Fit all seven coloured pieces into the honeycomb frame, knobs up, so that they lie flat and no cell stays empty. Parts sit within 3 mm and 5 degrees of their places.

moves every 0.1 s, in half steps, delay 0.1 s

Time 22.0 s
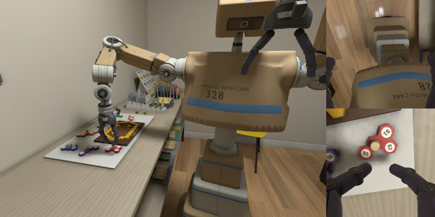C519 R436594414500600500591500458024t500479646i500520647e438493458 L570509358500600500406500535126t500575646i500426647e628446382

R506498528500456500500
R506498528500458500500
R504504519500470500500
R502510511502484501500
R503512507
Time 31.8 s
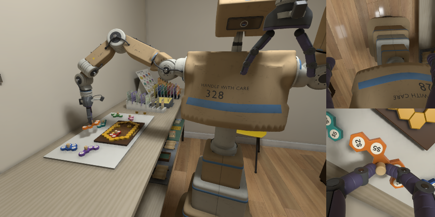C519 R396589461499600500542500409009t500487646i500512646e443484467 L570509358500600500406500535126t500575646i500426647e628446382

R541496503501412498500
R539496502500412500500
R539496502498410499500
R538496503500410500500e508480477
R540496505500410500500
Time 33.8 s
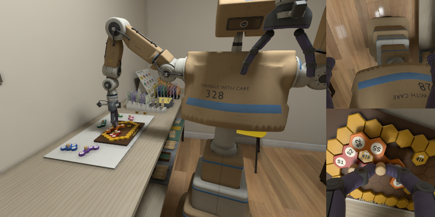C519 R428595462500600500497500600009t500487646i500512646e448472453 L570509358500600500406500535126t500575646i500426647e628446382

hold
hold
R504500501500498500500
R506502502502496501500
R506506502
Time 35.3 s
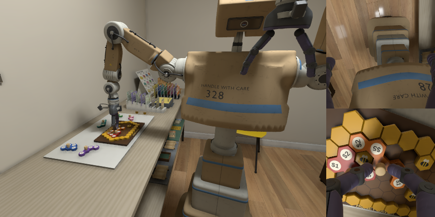C519 R429600462499600500495500600023t500479646i500519647e446475454 L570509358500600500406500535126t500575646i500426647e628446382

hold
R502488501
R502476501
R503468499
R502464497
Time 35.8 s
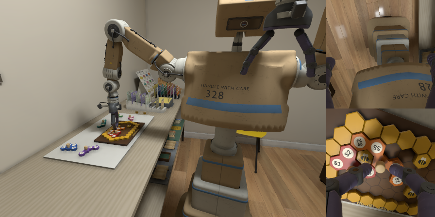C519 R429597462499600500495500600024t500479646i500520647e447474453 L570509358500600500406500535126t500575646i500426647e628446382

R495474485500498500500
R486488470500496500500
R470496447500494500500
R459498423500492500500e490512460
R451498406500490500500e487516461
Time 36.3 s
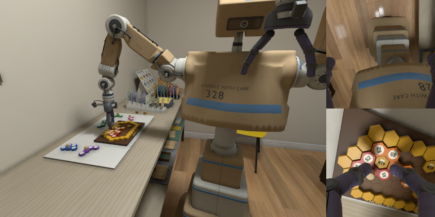C519 R422593451499600501491499600024t500479646i500520647e448471447 L570509358500600500406500535126t500575646i500426647e628446382

R446496396498488499500e484522470
R444496395498490499500e482528465
R448496400499490502500
R455498411499490502500
R467498433
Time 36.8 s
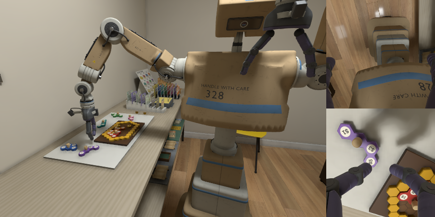C519 R409593425500600501482499598024t500479646i500520647e445477438 L570509358500600500406500535126t500575646i500426647e628446382

R480502461499496502500
R492504483
R499502494
hold
hold
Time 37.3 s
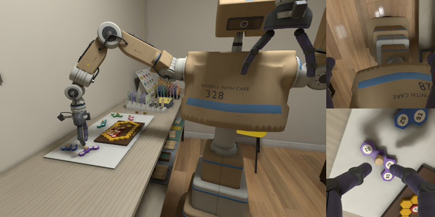C519 R405595417500600500479500598024t500479646i500520647e444481432 L570509358500600500406500535126t500575646i500426647e628446382

hold
R504506501
R503516499498500499500
R503526499
R502530501t500505500i500495500
R502524501
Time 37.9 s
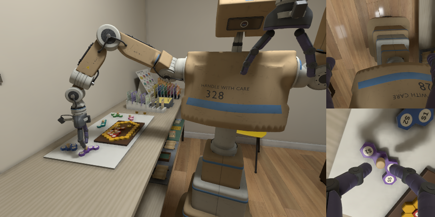C519 R405598417501600500479500598024t500479646i500520647e442484432 L570509358500600500406500535126t500575646i500426647e628446382

R504512501t500505500i500495500
R504504501t500505500i500495500
Rt500505500i500495500
Rt500502500i500498500
Rt500504498i500492497
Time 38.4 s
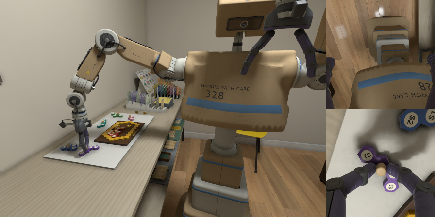C519 R405603417500600500479500598011t500486646i500514647e441487431 L570509358500600500406500535126t500575646i500426647e628446382

Rt500509495i500485493
Rt500513494i500480490
R502494501i500481491
R503488502
R504476505500502500500
R510456514500512500500
R519440529500522500500
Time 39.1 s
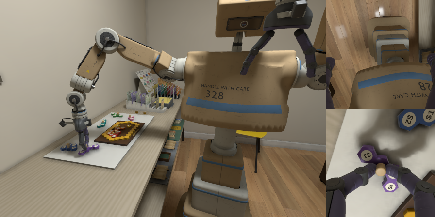C519 R405600418500600500481500598009t500487645i500513646e442483433 L570509358500600500406500535126t500575646i500426647e628446382

R534440553500540500500
R545456574500558500500
R555474588500572500500e522462565
R560490599501580498500e521472564
R560496601501582498500
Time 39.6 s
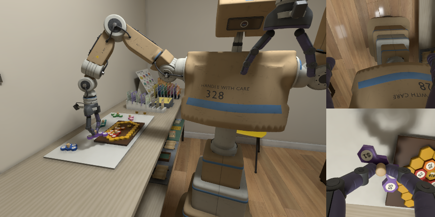C519 R416589436499600499531501595009t500487645i500513646e449470451 L570509359500600500406500535126t500575646i500426647e628446382

R561498597501578498500
R563498601501580498500
R562498603501582498500
R562496603503582499500
R560496599503578499500e527490539
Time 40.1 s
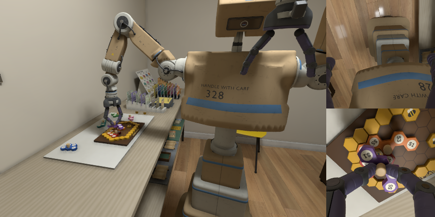C519 R430589460499600499585501553009t500487645i500513646e455467465 L570509358500600500406500535126t500575646i500426647e628446382

R557498592501576498500
R550500580501566498500
R537514560501548498500
R524526540500528500500
R513526520500514500500
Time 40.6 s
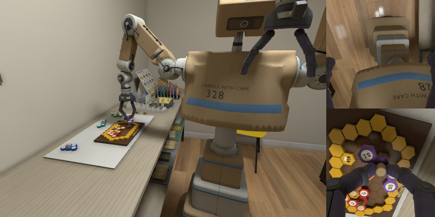C519 R444591483500600500600500493009t500487645i500513646e461466477 L570509358500600500406500535126t500575646i500426647e628446382

R506520509
R502510501
R503500499502500501500
hold
hold
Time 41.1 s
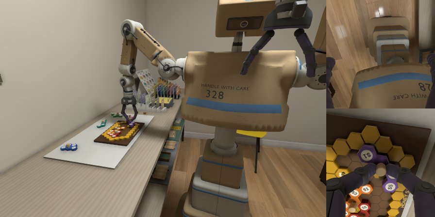C519 R445596485500600500599500486009t500487645i500513646e459470479 L570509358500600500406500535126t500575646i500426647e628446382

R502500501500498500500
R503504502
R504506501498498499500
R503508499
R503512499500498500500
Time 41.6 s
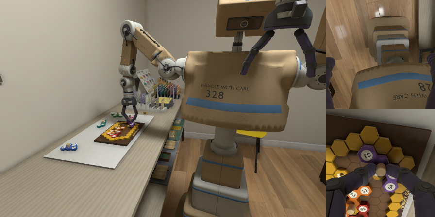C519 R445597485500600500599500487009t500487645i500513646e458471480 L570509358500600500406500535126t500575646i500426647e628446382

R502514501t500509496i500486494
R502508501t500503499i500495499
R502502501t500499500i500501500
Rt500497500i500503500
Rt500495500i500505500
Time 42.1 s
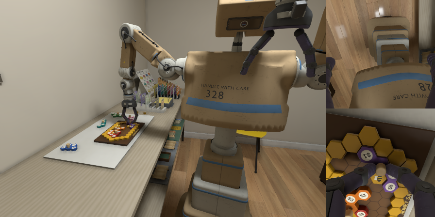C519 R445600485500600500599500488011t500486646i500514647e456474480 L570509358500600500406500535126t500575646i500426647e628446382

Rt500494500i500506500
Ri500504500
hold
R504488501
R504478501
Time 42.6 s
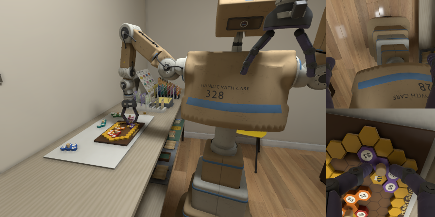C519 R445600485500600500599500488023t500479646i500520647e456474480 L570509358500600500406500535126t500575646i500426647e628446382

R502468501
R501462506500498500500
R499474516500492500500
R495490533500482500500
R488496559500468500500
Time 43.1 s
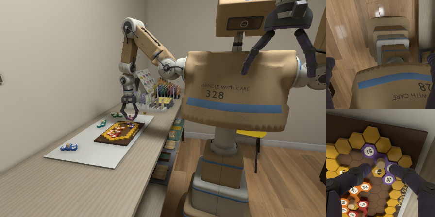C519 R445593486500600500600500491024t500479646i500520647e460468479 L570509358500600500406500535126t500575646i500426647e628446382

R483498582500454500500
R482498598500444500500
R481496602500442500500
R483496589501450503500
R486500572501458503500
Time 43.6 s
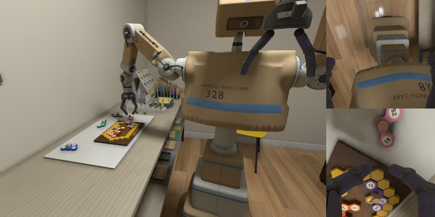C519 R439593511501600500593500538024t500479646i500520647e459475486 L570509358500600500406500535126t500575646i500426647e628446382

R493504543502474501500
R497506519502488501500
L503498499
hold
R502496501
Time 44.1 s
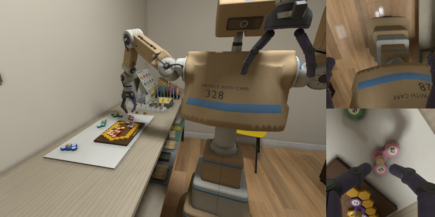C519 R437595519500600500585500553024t500479646i500520647e458479488 L570509358500600500406500535126t500575646i500426647e628446382

hold
R502500501
R503508499
R503516499
R503526499501502498500
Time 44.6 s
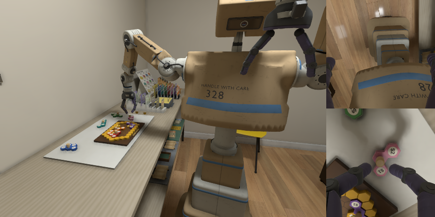C519 R437596519500600500585500553024t500479646i500520647e458479488 L570509358500600500406500535126t500575646i500426647e628446382

R503530499t500504500i500495500
R502524501
R503514499t500504500i500495500
R503504499t500504500i500495500
Rt500504500i500495500
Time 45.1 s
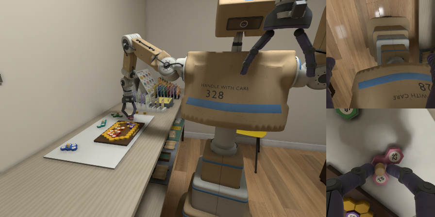C519 R437603519501600500585499552015t500483646i500515647e455485490 L570509359500600500406500535126t500575646i500426647e628446382

Rt500504500i500495500
Rt500502499i500496498
Rt500507497i500489495
Rt500512494i500482491
Rt500513494i500482491
R503490499i500482492
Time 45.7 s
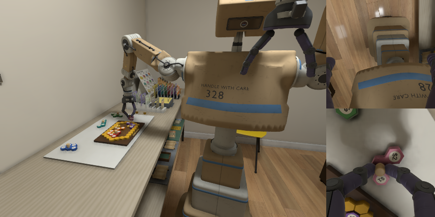C519 R437603519500600501585499552009t500486645i500512646e455485490 L570509358500600500406500535126t500575646i500426647e628446382

R502478497500502500500t500512495
R498456484500508500500
R492438468499516502500
R487440444500532500500
R480456420498544499500
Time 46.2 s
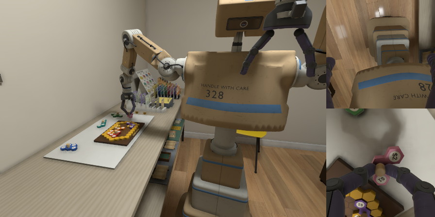C519 R436595515500600501589500547009t500486645i500512646e458478486 L570509359500600500406500535126t500575646i500426647e628446382

R475474403498554499500
R472490396500558500500
R473496394500558500500
R474498397498556499500
R479498412498550499500
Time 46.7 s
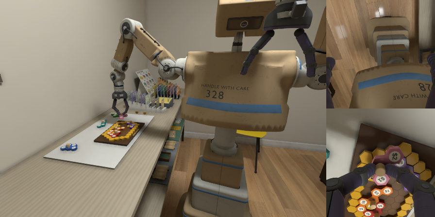C519 R430589489501600501600499499009t500486645i500512646e458469477 L570509358500600500406500535126t500575646i500426647e628446382

R484500432498538499500
R491514458499524502500
R496526483499512502500
R499528494
R501520498
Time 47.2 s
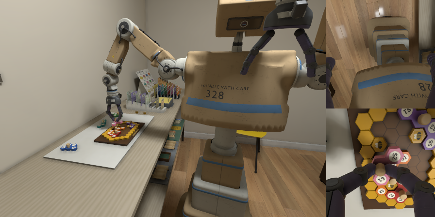C519 R426592474501600501595499469009t500486645i500512646e454472474 L570509358500600500406500535126t500575646i500426647e628446382

R503510499
hold
hold
hold
R503498502500502500500
R504502501
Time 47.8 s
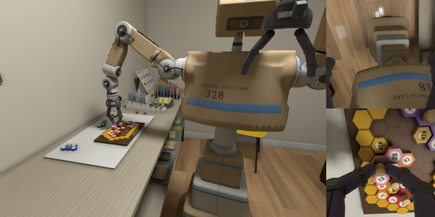C519 R425595473501600500595499469009t500486645i500512646e452474474 L570509358500600500406500535126t500575646i500426647e628446382

R503506499500502500500
R502508501
R503510502
R503512502t500509496i500486494
R502508501t500503499i500495498
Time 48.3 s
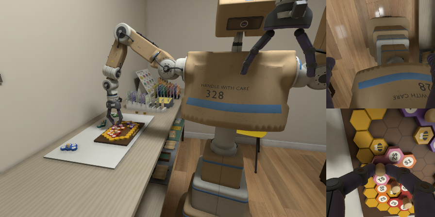C519 R426598473501600500595499467009t500486645i500512646e451476474 L570509358500600500406500535126t500575646i500426647e628446382

R502502501t500499500i500501500
Rt500497500i500503500
Rt500495500i500505500
hold
Rt500498500i500504500
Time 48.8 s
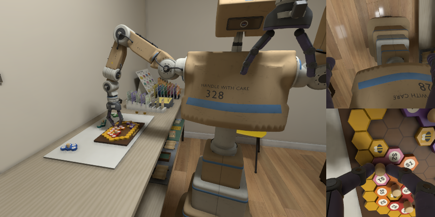C519 R425600473501600500595499467015t500483645i500515646e450478475 L570509358500600500406500535126t500575646i500426647e628446382

R502496501t500499500i500503500
R502488501
R502478501
R499468504
R495464508t500499500
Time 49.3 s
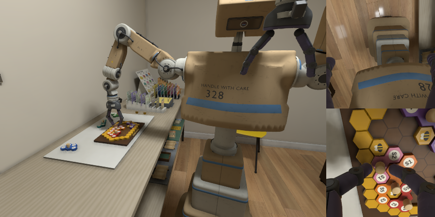C519 R425598473501600500595499467022t500480646i500519646e451476474 L570509358500600500406500535126t500575646i500426647e628446382

R480474520500502500500
R464488534
R447498549500502500500
R434498557
R428496563501502503500
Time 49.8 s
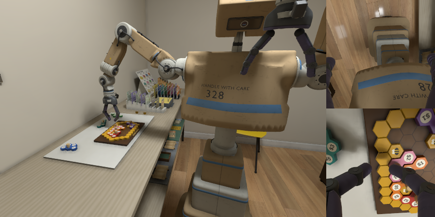C519 R417593480501600500594499466023t500479646i500519646e451476475 L570509358500600500406500535126t500575646i500426647e628446382

R432496561
R445498552501502503500
R456500543
R475504524
R488506511
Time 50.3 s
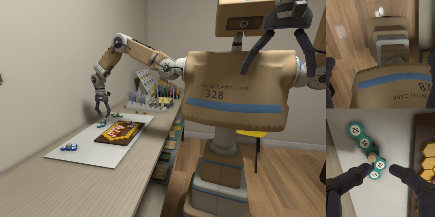C519 R400593495501600500594499465023t500479646i500519646e446487478 L570509358500600500406500535126t500575646i500426647e628446382

R497504505
hold
hold
hold
R503506499499502502500
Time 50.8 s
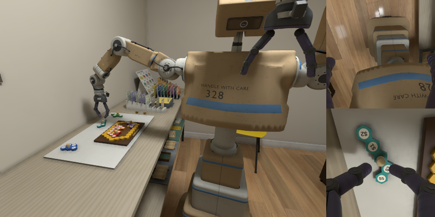C519 R398595496500600500594500465023t500479646i500519646e445490478 L570509358500600500406500535126t500575646i500426647e628446382

R503516499
R503526499
R503530499t500504500i500496500
R503522499
R503514499i500496500
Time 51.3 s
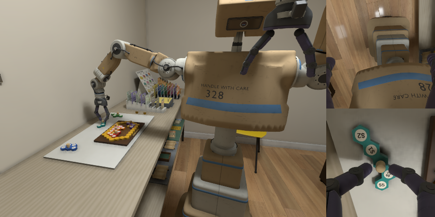C519 R398601496500600500593500464020t500481646i500518646e444493479 L570509358500600500406500535126t500575646i500426647e628446382

R502504501t500504500i500496500
Ri500496500
Rt500504500i500496500
Rt500499500i500499500
Rt500504498i500492497
Rt500509496i500485493
